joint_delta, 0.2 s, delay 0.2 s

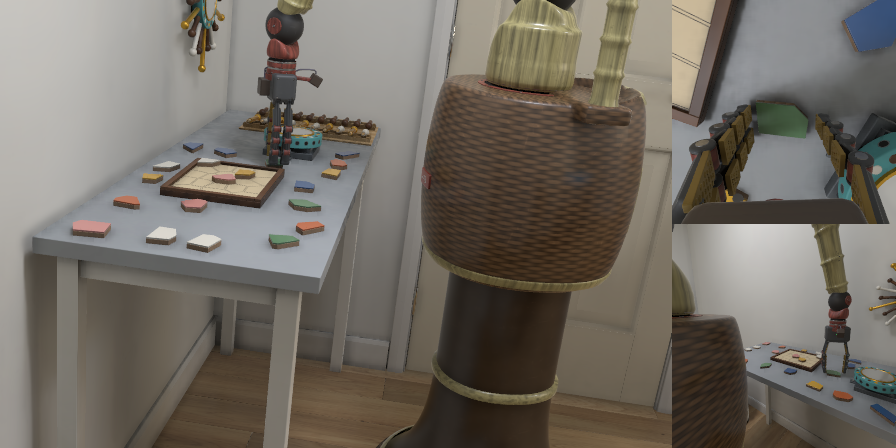R joints 39 35 36 87 -1 22 -49, 462 -347 33, 0 0 -100, 19 -98 0, 68. Torso joints 308. Base. Camera 601 1467 457, -15 -94 -30, -99 13 10

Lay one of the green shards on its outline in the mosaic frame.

R500507502496500496500486 B500500500
